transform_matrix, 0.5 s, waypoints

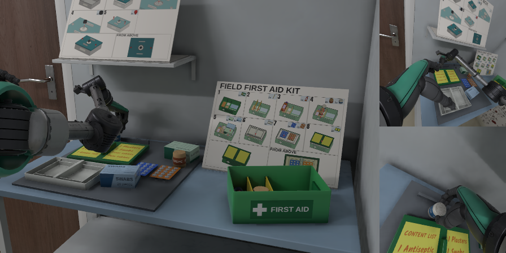R 740 -198 60, 0 0 -100, 93 -36 0, 35, tips 15 21 124, 23 72 125, 6 70 125, -10 40 61, -21 40 55. L 439 34 289, -10 -83 -55, -98 17 -7, 96, tips 15 12 123, 21 -106 124, 4 -106 125, -13 -107 122, -28 -104 102. Base. Camera -598 -711 507, 94 16 -29, 16 -99 -1
right matrix: 0.358 0.934 0.003 0.740 0.934 -0.358 0.001 -0.198 0.002 0.002 -1.000 0.060; gripper: 0.035; thumb: 0.015 0.021 0.124; index: 0.023 0.072 0.125; middle: 0.006 0.070 0.125; ring: -0.010 0.040 0.061; little: -0.021 0.040 0.055
left matrix: -0.151 -0.983 -0.105 0.439 -0.534 0.170 -0.828 0.034 0.832 -0.069 -0.551 0.289; gripper: 0.096; thumb: 0.015 0.012 0.123; index: 0.021 -0.106 0.124; middle: 0.004 -0.106 0.125; ring: -0.013 -0.107 0.122; little: -0.028 -0.104 0.102
base: 0.000 0.000 0.000

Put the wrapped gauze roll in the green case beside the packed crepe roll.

right gripper: 0.042; thumb: 0.015 0.018 0.124; index: 0.023 0.076 0.125; middle: 0.006 0.074 0.126; ring: -0.010 0.040 0.062; little: -0.021 0.040 0.056
left matrix: -0.151 -0.983 -0.104 0.439 -0.534 0.170 -0.828 0.034 0.832 -0.070 -0.550 0.289
